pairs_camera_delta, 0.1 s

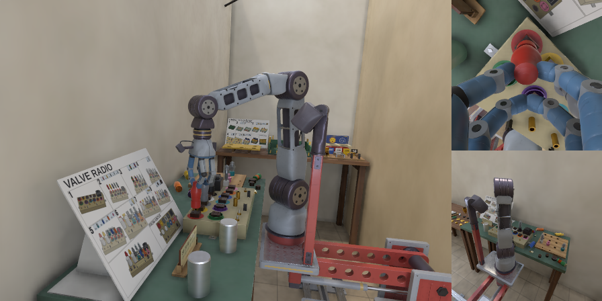R -82 108 970, -4 98 17, -58 -16 80, 16, tips 18 -16 145, 18 16 146, -18 5 142, -18 -4 142. Base. Camera 426, 4 -98 -18

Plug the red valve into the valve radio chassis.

position x=+0 y=+4 z=+1 rotation rx=+0.0 ry=+0.0 rz=+0.1 grip=-15 thumb thumb_x=+0 thumb_y=+38 thumb_z=-25 index index_x=+0 index_y=-52 index_z=-42 middle middle_x=+0 middle_y=-40 middle_z=-35 ring ring_x=+0 ring_y=+40 ring_z=-36 | base forward=+0 left=+0 turn_left=+0.0
